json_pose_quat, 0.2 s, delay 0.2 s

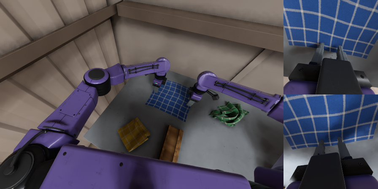R 498 -252 25, 0 0 -100, 95 -30 0, 41. L 570 -33 26, 0 0 -100, -95 30 0, 41. Base. Head 9 56. Camera 121 10 601, 55 8 -83, 15 -99 0
{"right": {"position": [0.498, -0.252, 0.025], "rotation": [0.000, 0.806, 0.592, 0.000], "gripper": 0.041}, "left": {"position": [0.570, -0.033, 0.026], "rotation": [0.001, 0.592, -0.806, 0.000], "gripper": 0.041}, "base": [0.000, 0.000, 0.000], "head": [0.151, 0.978]}

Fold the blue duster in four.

{"right": {"position": [0.497, -0.252, 0.013], "rotation": [0.001, 0.806, 0.592, 0.000]}, "left": {"position": [0.570, -0.032, 0.013], "rotation": [0.000, 0.592, -0.806, 0.001]}, "head": [0.151, 0.976]}
